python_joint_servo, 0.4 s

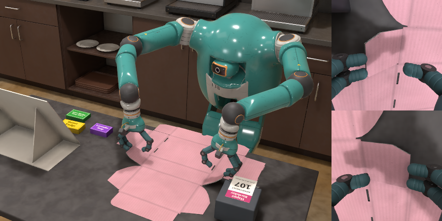R joints 108 47 -90 60 -74 73 -56, 642 -167 29, 0 11 -99, 0 -99 -11, 49, tips 0 -31 130, 12 35 132, -12 35 132. L joints 103 47 -75 60 -83 80 -55, 645 154 49, 1 -15 -99, 0 -99 15, 47, tips 0 31 129, 12 -33 131, -12 -34 131. Torso joints 401. Base. Camera 1756 504 910, -79 -39 -48, -45 89 1
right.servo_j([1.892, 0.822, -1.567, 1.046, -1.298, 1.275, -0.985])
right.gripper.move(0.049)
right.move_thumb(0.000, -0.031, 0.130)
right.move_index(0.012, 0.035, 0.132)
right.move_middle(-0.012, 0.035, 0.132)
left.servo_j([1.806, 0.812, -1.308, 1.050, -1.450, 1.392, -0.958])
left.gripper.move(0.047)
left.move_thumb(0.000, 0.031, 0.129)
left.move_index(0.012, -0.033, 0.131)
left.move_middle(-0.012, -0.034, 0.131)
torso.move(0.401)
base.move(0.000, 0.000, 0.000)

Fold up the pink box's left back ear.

right.servo_j([1.917, 0.809, -1.509, 1.045, -1.238, 1.288, -0.981])
right.gripper.move(0.033)
right.move_thumb(0.000, -0.032, 0.130)
right.move_index(0.012, 0.018, 0.127)
right.move_middle(-0.012, 0.020, 0.127)
left.servo_j([1.802, 0.789, -1.234, 1.041, -1.368, 1.363, -0.966])
left.gripper.move(0.035)
left.move_thumb(0.000, 0.031, 0.130)
left.move_index(0.012, -0.021, 0.128)
left.move_middle(-0.012, -0.021, 0.128)
base.move(0.000, 0.000, -0.001)
